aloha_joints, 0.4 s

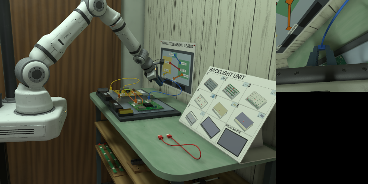R joints -29 40 96 -111 -1 -19, 689 358 122, 59 35 -73, -16 -83 -53, 17. Torso joints 524. Base. Camera 330 -1092 426, 15 96 -24, 99 -15 2
[-0.514, 0.701, 1.678, -1.929, -0.012, -0.340, 0.15, 0.524, 0.000, 0.000, 0.000]

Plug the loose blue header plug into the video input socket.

[-0.644, 0.670, 1.766, -1.772, 0.273, -0.905, 0.00, 0.524, 0.000, 0.000, 0.000]
